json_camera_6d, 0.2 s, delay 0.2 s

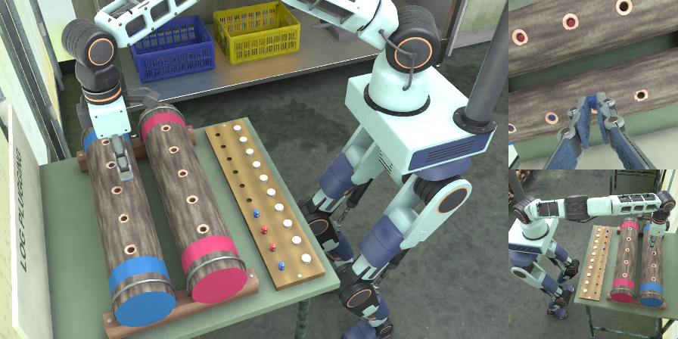R -261 -3 982, 1 70 71, 34 66 -66, 11. Base. Camera 887, 0 -70 -71
{"arm": {"position": [-0.261, -0.003, 0.982], "rotation": [0.939, -0.250, 0.236, 0.344, 0.664, -0.664], "gripper": 0.011}, "base": [0.000, 0.000, 0.000]}

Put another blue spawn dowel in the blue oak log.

{"arm": {"position": [-0.287, 0.012, 0.989], "rotation": [0.939, -0.240, 0.247, 0.344, 0.668, -0.660], "gripper": 0.008}, "base": [0.000, 0.000, 0.000]}
